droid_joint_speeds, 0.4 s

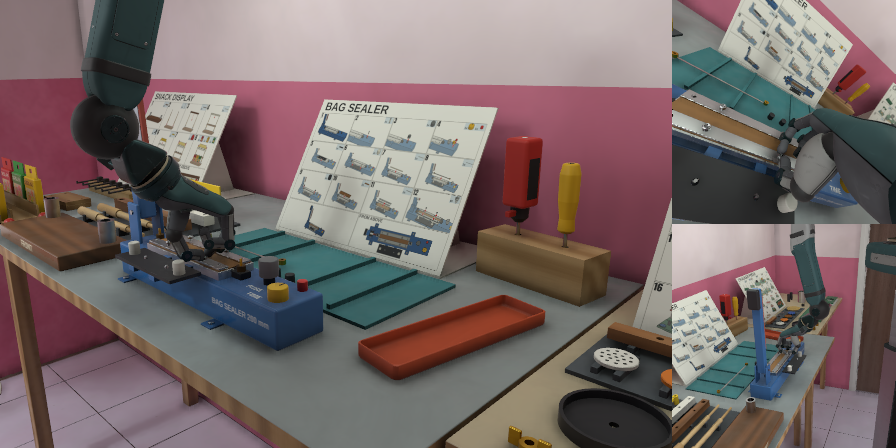R joints 56 83 114 -56 11, 300 -317 870, 12 3 -99, 42 -91 3, 0, tips 13 38 106, 23 54 108, 7 45 70. Torso joints 936. Base. Camera -499 -459 1138, 96 -5 -26, -6 -100 -1

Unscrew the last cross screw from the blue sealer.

[0.00, 0.00, 0.00, 0.00, 0.00, 0.97, 0.009, -0.010, 0.002, -0.009, 0.018, 0.002, 0.000, 0.000, 0.000, 0.000, 0.000, 0.000, 0.000]
